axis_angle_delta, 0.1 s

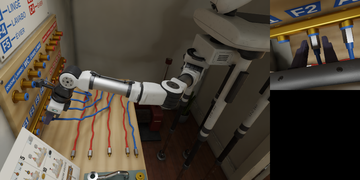R 942 235 167, 47 0 -88, -2 -100 -1, 29. Camera 738 754 709, -19 -78 -60, -98 15 12

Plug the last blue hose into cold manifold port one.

position: -1.1 0.0 1.6
